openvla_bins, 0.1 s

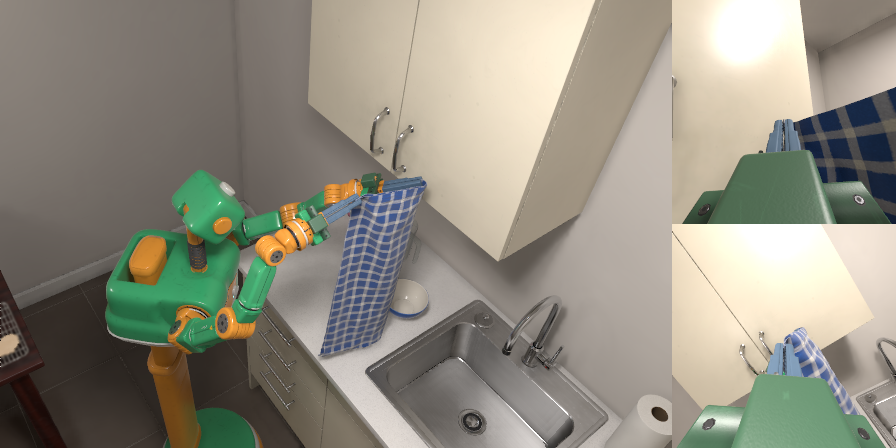R 42 -53 1396, 80 -49 34, 49 87 7, 3. L 198 -101 1487, 89 -13 -43, -25 66 -71, 2. Camera 1597, 7 -72 -69

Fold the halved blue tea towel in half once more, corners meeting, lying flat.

129 129 127 128 128 128 0 129 129 127 128 128 128 0
